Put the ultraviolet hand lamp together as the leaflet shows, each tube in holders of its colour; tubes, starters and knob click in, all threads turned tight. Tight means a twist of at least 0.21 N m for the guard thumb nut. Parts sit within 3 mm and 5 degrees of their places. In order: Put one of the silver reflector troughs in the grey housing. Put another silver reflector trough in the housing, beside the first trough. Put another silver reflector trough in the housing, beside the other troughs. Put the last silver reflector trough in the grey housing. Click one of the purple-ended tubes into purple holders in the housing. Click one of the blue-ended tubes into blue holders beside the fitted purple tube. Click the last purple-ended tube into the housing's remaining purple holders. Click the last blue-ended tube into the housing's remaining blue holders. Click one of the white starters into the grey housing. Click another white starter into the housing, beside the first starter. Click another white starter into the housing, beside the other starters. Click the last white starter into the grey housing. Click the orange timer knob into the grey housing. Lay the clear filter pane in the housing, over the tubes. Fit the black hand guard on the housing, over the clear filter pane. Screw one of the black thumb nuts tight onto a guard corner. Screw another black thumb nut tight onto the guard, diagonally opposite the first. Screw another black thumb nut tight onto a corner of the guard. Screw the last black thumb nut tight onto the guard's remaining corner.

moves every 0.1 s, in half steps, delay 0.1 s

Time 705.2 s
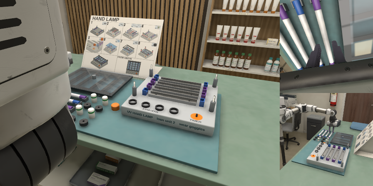C528 R422586417500600500539500592029e386526334

R503538497
R502534499500498500500
R500522500
hold
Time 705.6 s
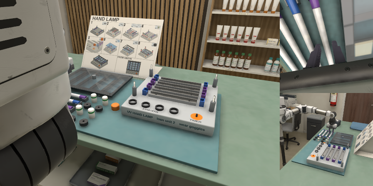C528 R422593417500600500539500592029e385529334

hold
R500498500500500500471
hold
R500500500
hold
